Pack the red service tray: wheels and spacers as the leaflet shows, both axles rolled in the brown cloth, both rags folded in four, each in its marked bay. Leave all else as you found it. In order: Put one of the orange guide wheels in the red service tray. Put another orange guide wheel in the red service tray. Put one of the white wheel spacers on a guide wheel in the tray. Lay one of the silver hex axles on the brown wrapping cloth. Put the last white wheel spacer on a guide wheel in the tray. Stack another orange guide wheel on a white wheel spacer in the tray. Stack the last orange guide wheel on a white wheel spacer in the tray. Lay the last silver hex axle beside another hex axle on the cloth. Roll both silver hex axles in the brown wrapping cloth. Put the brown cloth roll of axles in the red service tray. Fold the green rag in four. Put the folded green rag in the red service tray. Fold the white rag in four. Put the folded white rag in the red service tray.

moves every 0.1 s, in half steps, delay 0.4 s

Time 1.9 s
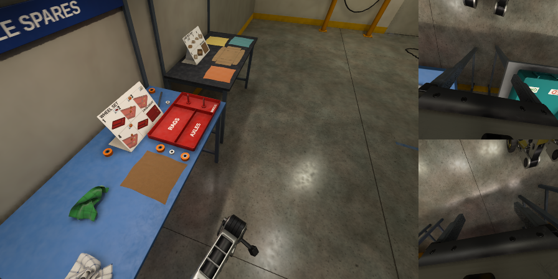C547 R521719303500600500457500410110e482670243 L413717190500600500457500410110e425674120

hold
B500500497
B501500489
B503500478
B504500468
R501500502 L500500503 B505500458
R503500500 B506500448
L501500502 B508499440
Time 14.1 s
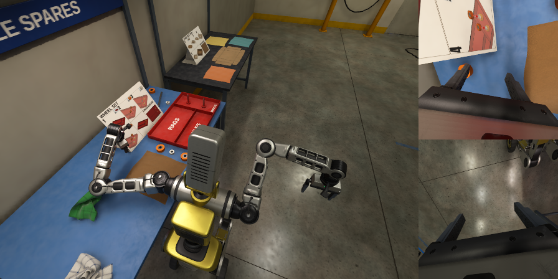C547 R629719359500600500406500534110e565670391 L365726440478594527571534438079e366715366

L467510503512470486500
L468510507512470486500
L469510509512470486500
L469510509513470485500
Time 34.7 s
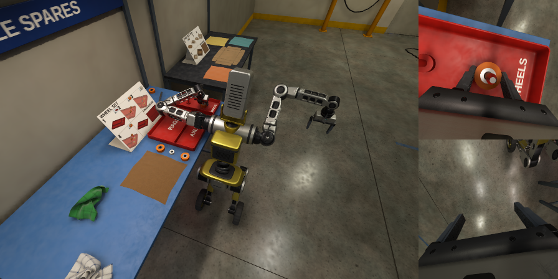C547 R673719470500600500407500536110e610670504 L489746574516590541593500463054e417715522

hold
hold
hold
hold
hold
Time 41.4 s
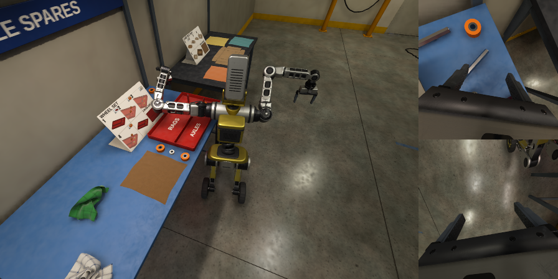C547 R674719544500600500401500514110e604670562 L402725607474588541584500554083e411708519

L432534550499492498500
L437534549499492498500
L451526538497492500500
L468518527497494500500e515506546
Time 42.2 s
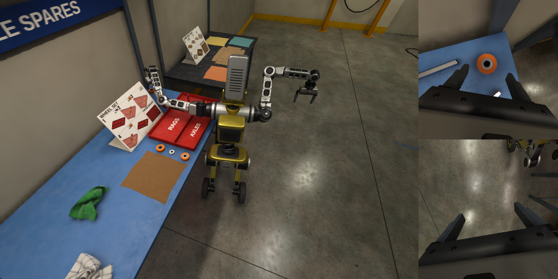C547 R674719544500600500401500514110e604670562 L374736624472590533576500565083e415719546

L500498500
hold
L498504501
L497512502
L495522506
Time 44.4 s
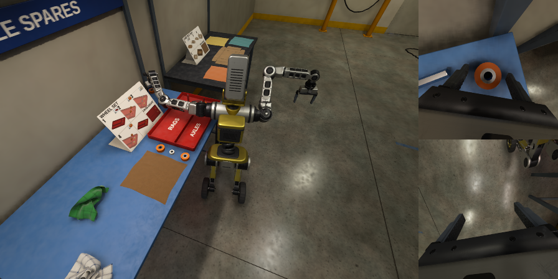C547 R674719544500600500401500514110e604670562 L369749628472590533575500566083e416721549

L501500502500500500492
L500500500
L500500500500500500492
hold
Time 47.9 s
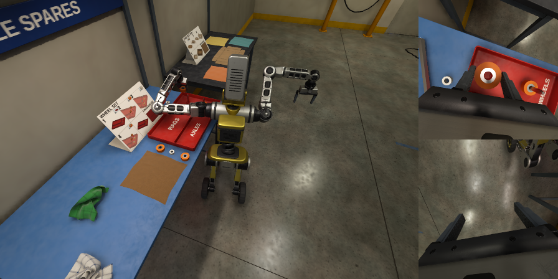C547 R674719544500600500401500514110e604670562 L449720590512590542596501472055e411709514

L502506499
hold
hold
L500502500
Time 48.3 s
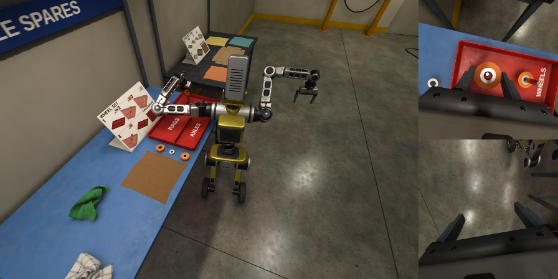C547 R674719544500600500401500514110e604670562 L456725586516590540593500462055e412709511

L500506500
L500510500
L500510500
L500510500
L500510500
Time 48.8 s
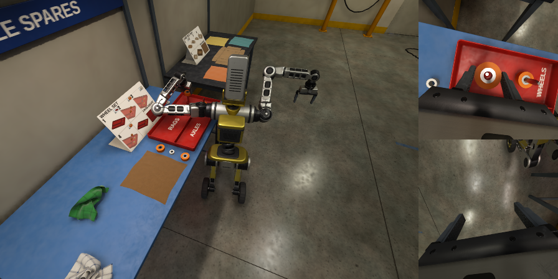C547 R674719544500600500401500514110e604670562 L456726586516590540593500463055e412709510

L499510498
L500510500
L500510500
L500512500
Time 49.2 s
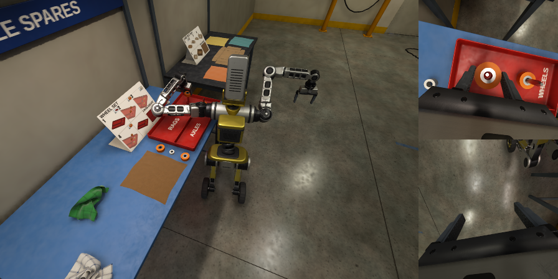C547 R674719544500600500401500514110e604670562 L457728586516590540593500463055e412709509

L500510500
L500510500
L500510500
L500510500
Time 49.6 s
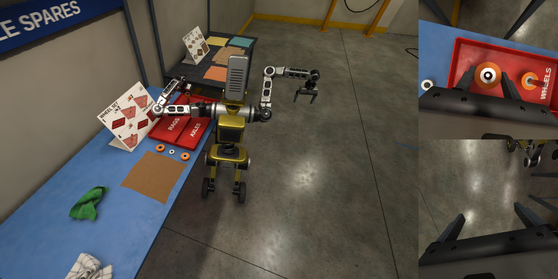C547 R674719544500600500401500514110e604670562 L456731586516590540593500463055e412709507

L500510500
L500510500
L500510500
L500510500
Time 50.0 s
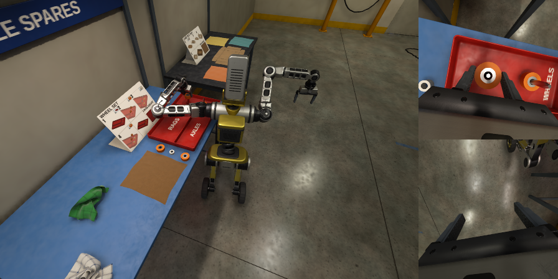C547 R674719544500600500401500514110e604670562 L456733586516590540593500463055e413709506

L500510500
L500512500
L500512500
L500510500
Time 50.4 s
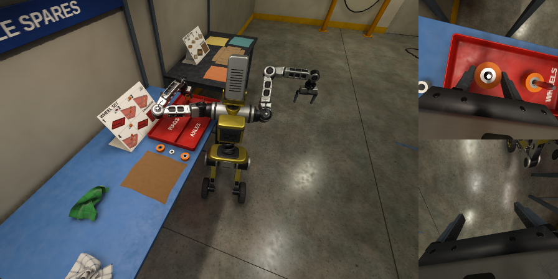C547 R674719544500600500401500514110e604670562 L456735586516590540593500463055e413708505

L500510500
L500510500
L500510500
L499510498
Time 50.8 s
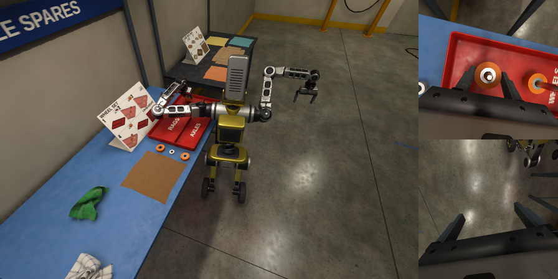C547 R674719544500600500401500514110e604670562 L456738586516590540593500463055e413708504

L500510500
L500510500
L500510500
L500510500
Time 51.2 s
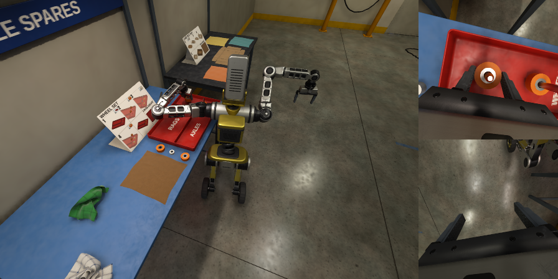C547 R674719544500600500401500514110e604670562 L457741586516590540593500462055e414708503

L500510500503500500500
L500510500
L500510500
L500510500
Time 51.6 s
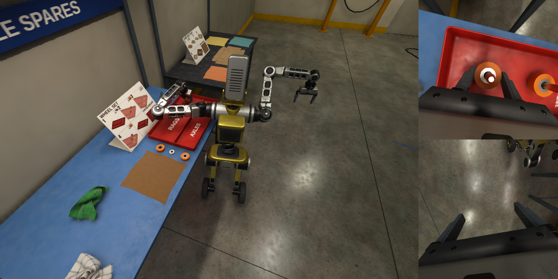C547 R674719544500600500401500514110e604670562 L456743586516590540593500463055e414708502

L500510500
L500514500
L500500500
hold
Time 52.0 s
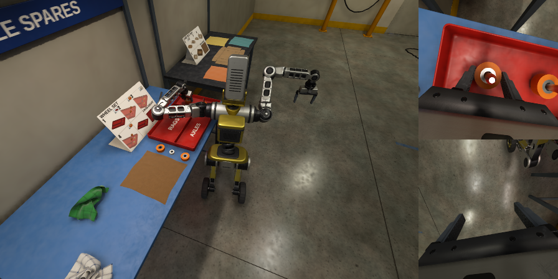C547 R674719544500600500401500514110e604670562 L456746586516590541593500463055e414707501

L500500500
hold
hold
hold
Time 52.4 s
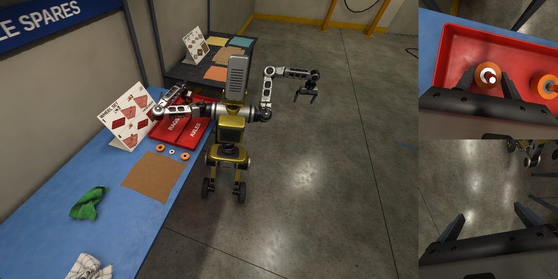C547 R674719543500600500401500514110e604670562 L456746586516590541593500463055e414707500

L500500500498500501519
hold
hold
hold
hold
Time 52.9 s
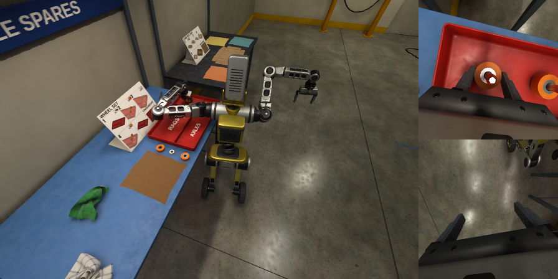C547 R674719544500600500401500514110e604670562 L456746586516590541593501463058e414707500

hold
L498472494
L497442490
L496430488
L495438491
L498462494
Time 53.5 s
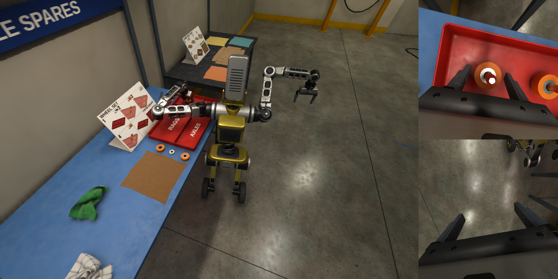C547 R674719544500600500401500514110e604670562 L456745586516590540593501463074e414707501

hold
hold
hold
hold
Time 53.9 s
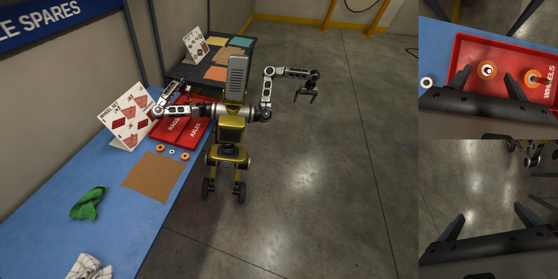C547 R674719544500600500401500514110e604670562 L455731584516590541593501463074e414708502

hold
L500502503
hold
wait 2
L484496499500500500492
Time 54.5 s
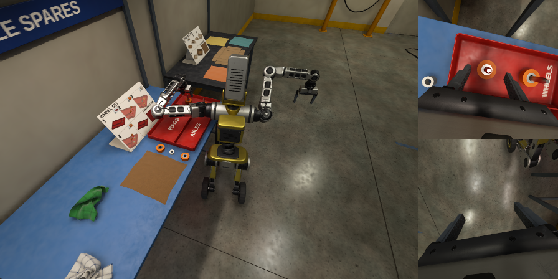C547 R674719544500600500401500514110e604670562 L455731584516590541593501463074e414708503

L466494498
L448490495502500499492
L438488495
L431488495500500500492e505508481
L430492498498498501500
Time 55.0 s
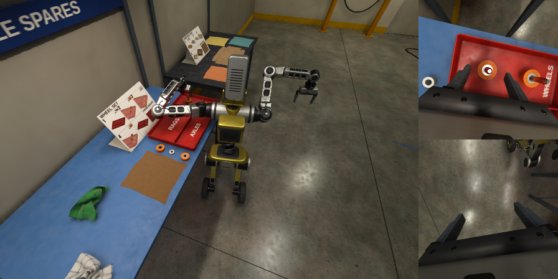C547 R674719544500600500401500514110e604670562 L454731584516590541593501463067e414708502

L433502498494496502500
L434516500490494503500
L435526504486494505500
L436532506485492507500
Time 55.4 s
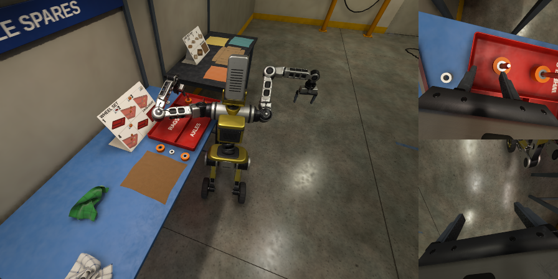C547 R674719543500600500401500514110e604670562 L441728583516590541593500462051e415708497

L436532506485492507500
L440532504485492504500
L452526504488494504500
L467518503491496505500e495504516
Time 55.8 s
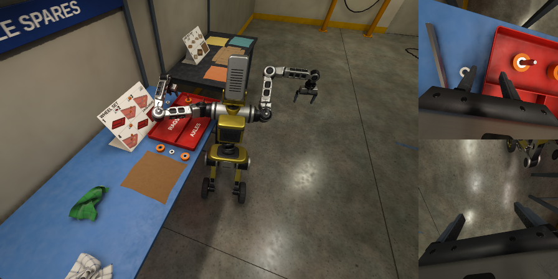C547 R674719543500600500401500514110e604670562 L427731583514593535594499466051e415707497

L484508502
hold
hold
hold
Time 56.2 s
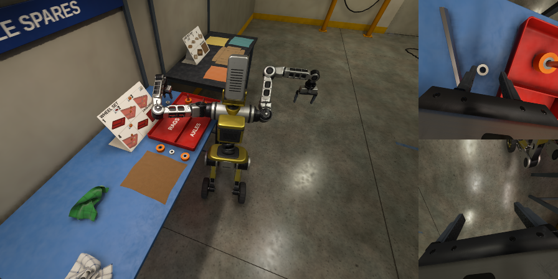C547 R674719544500600500401500514110e604670562 L415737584509596526596499471051e414705501

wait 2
L500508500
L500516500
L500524500
L501530502
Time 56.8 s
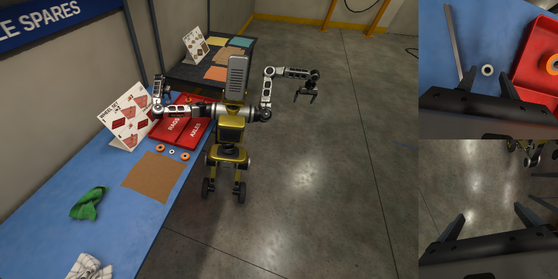C547 R674719544500600500401500514110e604670562 L412739584507597524596500472051e414706502

L501534502
L500532500
L500524500
L500516500
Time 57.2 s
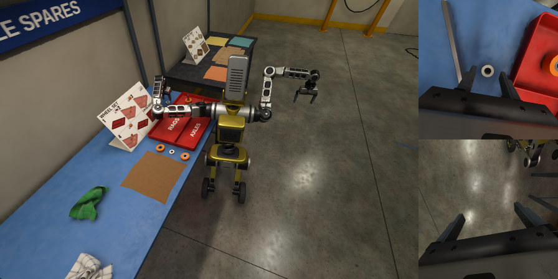C547 R674719544500600500401500514110e604670562 L412742585507597524596500472051e414706502

L500510500
hold
hold
hold
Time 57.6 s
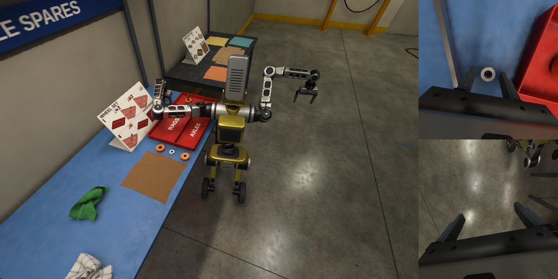C547 R674719544500600500401500514110e604670562 L412749585508597524596499472051e414706500

hold
L500498500500498500494
hold
L500500500500500500494
hold
